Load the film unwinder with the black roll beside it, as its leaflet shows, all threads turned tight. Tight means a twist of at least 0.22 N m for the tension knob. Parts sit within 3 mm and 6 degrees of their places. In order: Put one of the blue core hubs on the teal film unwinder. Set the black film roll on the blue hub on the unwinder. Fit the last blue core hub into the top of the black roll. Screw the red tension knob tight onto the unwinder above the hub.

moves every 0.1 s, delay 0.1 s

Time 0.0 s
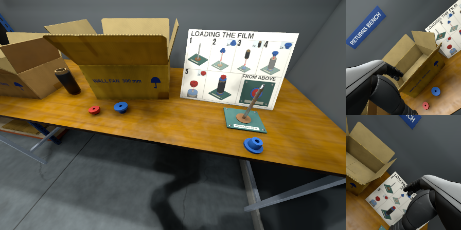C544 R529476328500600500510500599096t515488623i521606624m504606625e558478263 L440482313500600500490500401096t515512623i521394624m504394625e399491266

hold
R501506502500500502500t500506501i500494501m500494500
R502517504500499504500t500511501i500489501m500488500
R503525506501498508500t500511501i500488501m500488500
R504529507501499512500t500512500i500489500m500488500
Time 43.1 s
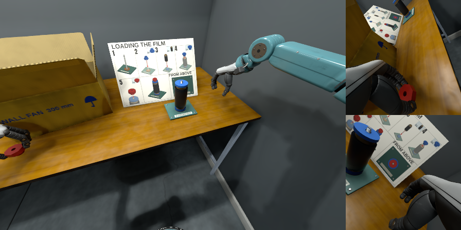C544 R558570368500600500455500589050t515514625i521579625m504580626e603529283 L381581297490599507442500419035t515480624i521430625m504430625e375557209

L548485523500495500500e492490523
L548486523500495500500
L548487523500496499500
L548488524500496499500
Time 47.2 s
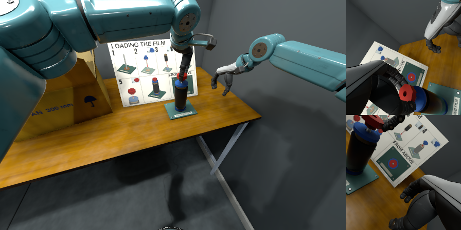C544 R558570368500600500455500589050t515514625i521579625m504580626e603528283 L514550361489599503476501403035t514480624i521430625m504430625e449508300

L500505500499501500500
L500503500500507500500e495499500
L500501499500515500500
L500501499500519500500
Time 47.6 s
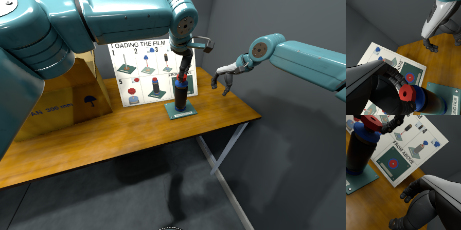C544 R558570367500600500455500589050t515514625i521579625m504580626e603528283 L514551361490599504469501405035t514480624i521430625m504430625e448508300

L500501500500519500500
L501501499500519500500
L501501499500519500500
L500501499500519500500
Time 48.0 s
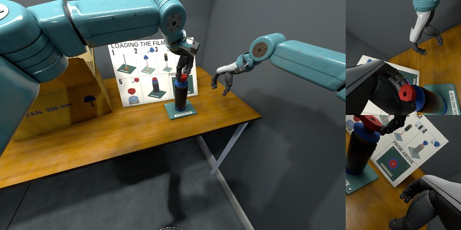C544 R558570367500600500455500589050t515514625i521579625m504580626e603528283 L514551361491599507443501418035t515480624i521430625m504430625e442510301

L500501500500517500500
L500501500499511500500
hold
L501501500
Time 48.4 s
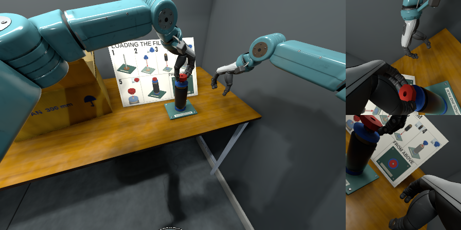C544 R558570367500600500455500589050t515514625i521579625m504580626e603528283 L514551361493599508428500431035t515480624i521430625m504430625e439514302

hold
Lt501484497i500510498m501505499
L500500499499500499500t500495499i500503499m500502499
L499499497498500498500t500501500i500499500m500499500
L501499490497500497500t500501500i500499500m500499500
L502499481497500497500t500502500i500499500m500499500e491495498
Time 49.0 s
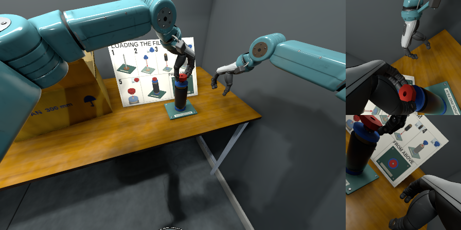C544 R558570367500600500455500589050t515514625i521579625m504580626e603528283 L514550360495600506428501431039t514481624i521428625m504427625e438514302

L501500473497499498500t500503500i500499500m500500499
L497500470497497498500t500506500i500494500m500499499
L487500475497497498500t501506500i500491500m500500498
L477499485497497498500
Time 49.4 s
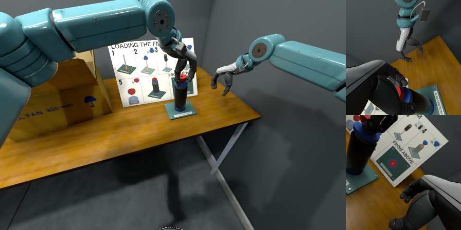C544 R558571368500600500455500589050t515514625i521579625m504580626e603528283 L515551351498600503429500430047t514484624i521426625m504419626e433513301

L471500497498496498500m500500499
L470500509499496499500
L473502522499495500500
L481503529499496501500e500503501
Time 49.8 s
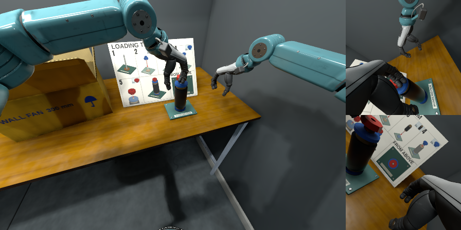C544 R558570368500600500455500589050t515514625i521579625m504580626e603529283 L504550349501600501432501427053t515488624i521419625m505421624e422515299

L494503529499496501500m499496501e512500504
L507503525500496501500i500494500m500499500
L520503516500497501500i500492500
L530502505500497501500i501491501m500501500
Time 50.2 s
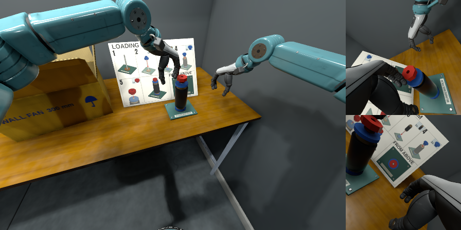C544 R558571368500600500455500589050t515514625i521579625m504580626e603528283 L502551359500600500436500423053t515488624i520423625m504418625e429515301

L533500490500497500500i502492501
L531500479500498500500
L520500473500498500500i502502500
L509500471500497500500i500504500m501505500e495489496
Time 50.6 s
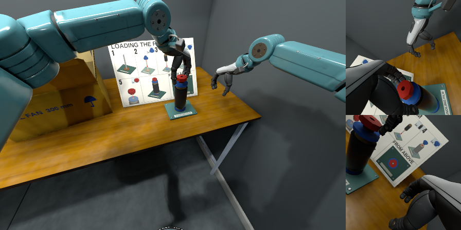C544 R558571368500600500455500589050t515514625i521579625m504580626e603528283 L514551355500600500439500421060t515488624i521414626m503413625e435513301

L495500474500497500500i500504500m501507500e487489494
L483500481500497500500t500499500i499503500m500508500
L473500494500497500500m500507499
L469500506500496500500i500501500m499505499
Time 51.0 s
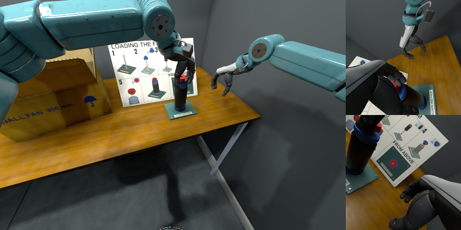C544 R558571368500600500455500589050t515514625i521579625m504580626e603528283 L513551346500600500442501419056t515488624i521417626m505417626e430510300

L470501518499495501500
L478503526499496501500m498497501
L491502528499497500500m499496501
L503502526500496500500i500494500m500496500
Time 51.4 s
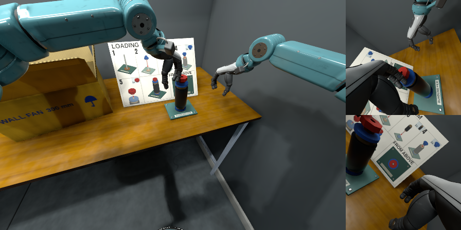C544 R558570368500600500455500589050t515514625i521579625m504580626e603528283 L502551351500600500445500416049t515488624i521424625m504422625e424512298

L518502518i500492500m500497500e526497506
L529501509500497501500i501491500
L534500495500497500500i502492500
L534500483500498500500i502498500
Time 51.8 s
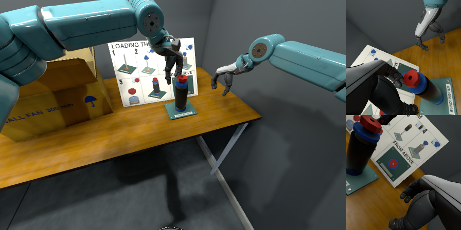C544 R558571368500600500455500589050t515514625i521579625m504580626e603528283 L509552359500600500450500413056t515487624i520414625m504419625e435512301

L524499476500498500500i502502500
L514500472500497500500i500504500m501505500
L499500474500497500500i500504500m501508499
L486500480500497500500m501509499
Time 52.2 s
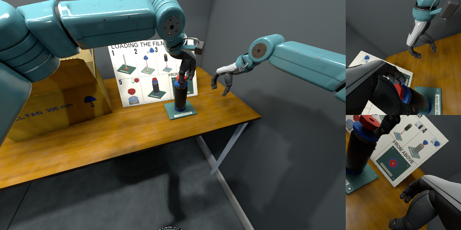C544 R558571368500600500455500589050t515514625i521579625m504580626e603528283 L517552350500600500454500411058t515488624i522416625m504414626e437509300

L475500490500497500500m500508499e475493493
L469500501500496500500e475497494
L467501514500495500500e478502496
L474503522499496500500m498497501
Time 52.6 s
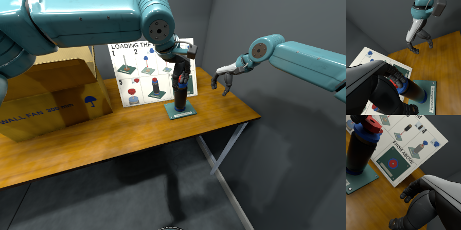C544 R558570368499600500455500589050t515514625i521579625m504580626e603529284 L509551346500600501456501410051t515488624i521418625m506424624e429507298

L487502526499496501500m498496501
L500502526499496501500m499496501
L515502521500497500500i500492501m500497500
L526501513500497500500i501491501
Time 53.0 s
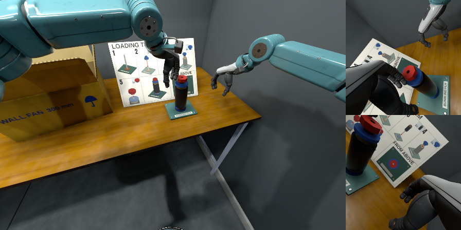C544 R558570368500600500455500589050t515514625i521579625m504580626e603528283 L503552356500600500462500408051t515487624i520423625m503420625e431510300

L534500500500498500500i501493501
L536500489500498500500i502498500
L528500480500498500500i502502500
L518500474500497500500i501503500e507489495
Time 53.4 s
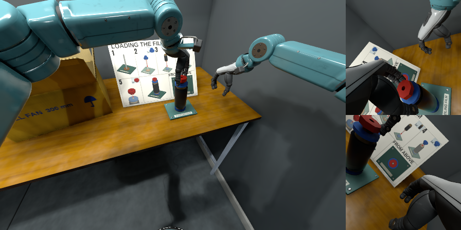C544 R558571368500600500455500589050t515514625i521579625m504580626e603528283 L516552356500600500466500406059t515487624i521414626m503413625e442509300

L503500473500497500500i500504500m501508500
L489500477500497500500m501509500
L476500487500497500500
L469500497500496500500m499505499
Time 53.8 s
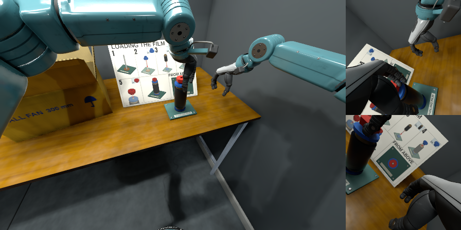C544 R558571368500600500455500589050t515514625i521579625m504580626e603529283 L516552346500600500468500405054t515488624i521418626m506419626e437506299

L466501509500495501500
L470502518499496501500m498497500
L482502524499497500500m499496501
L493502529500496500500i499495500m500496501e507503503
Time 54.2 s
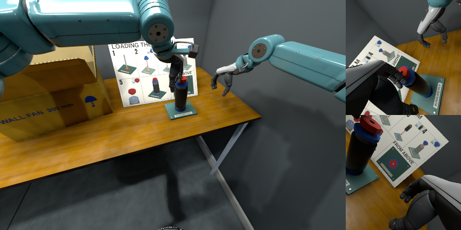C544 R558571368500600500455500589050t515514625i521579625m504580626e603529283 L505552348500600500472500404050t515488624i522423625m504423625e430507298

L502502529500496500500i500492500
L509500523500497500500i500494500
L521500508500497500500i500498500
L530500496500497500500i500501500
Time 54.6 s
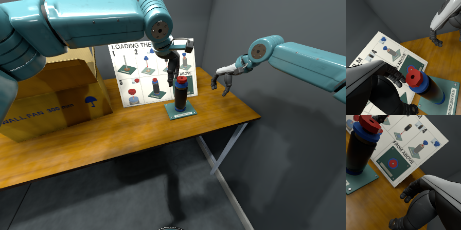C544 R558571368500600500455500589050t515514625i521579625m504580626e603529283 L506553360500600499478500403055t515487624i521417625m504419626e437509300

L523499494
L509499497i500503500
L501500499501500500500
L500500499i500503500
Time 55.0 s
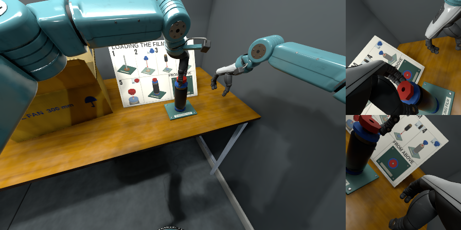C544 R558571368500600500455500589050t515514625i521579625m504580626e603529283 L513553358500600499480499402056t515487624i521416625m504417626e443509301

Li500504500m500502499
Lt500497500i500501500m500501499
L500500501t500495500i500500499
L500500503i500499500
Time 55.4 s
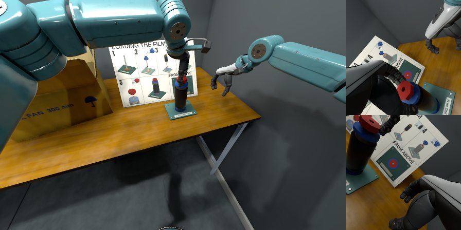C544 R558571368500600500455500589050t515514625i521579625m504580626e603529283 L513553359500600500480500402053t515485624i521417625m504417625e443509301

L500499504t500496500m500500501
L500500505t500496500
L501500505
L501500505t500497500m500500499
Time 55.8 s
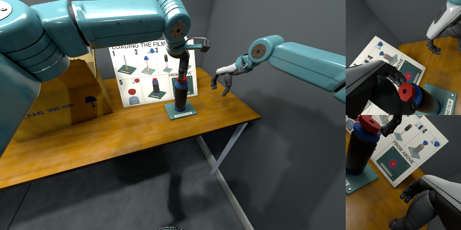C544 R558571368500600500455500589050t515514625i521579625m504580626e603529283 L513553361500600500480500402049t515481624i521416625m504417626e444510301

L500500503t500497500m500500499
L499500501500501500500t500501500m500501500
L499500501500507500500t500493499i500506500m500504500
L500501501500513500500t501482496i500513499m500507499
